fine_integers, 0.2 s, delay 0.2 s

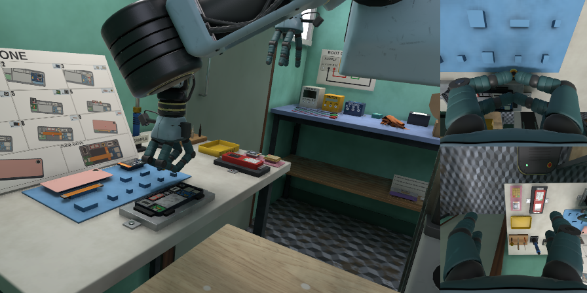R 355 -270 1122, 0 0 -100, 0 100 0, 112, tips 19 -66 131, 19 66 131, -19 66 131, -19 -66 131. L 434 113 852, -4 0 -100, 0 -100 0, 2, tips 19 9 109, 19 -9 109, -19 -6 108, -19 6 108. Base. Camera -9 659 1119, 49 -83 -26, -84 -53 11
35494,-27037,112227,9,-31389,-47,11170,1859,-6584,13116,1857,6568,13122,-1857,6568,13122,-1857,-6568,13122,43377,11325,85236,31393,-29,-636,193,1855,887,10920,1857,-926,10937,-1857,-633,10771,-1857,587,10782,0,0,0

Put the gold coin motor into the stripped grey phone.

35490,-27016,112233,6,-31396,-27,11170,1860,-6583,13116,1857,6567,13122,-1857,6567,13123,-1857,-6567,13122,37378,16892,84845,31414,-23,-821,8,1855,535,10705,1857,-366,10558,-1857,-418,10602,-1857,256,10576,-13,-3,-1
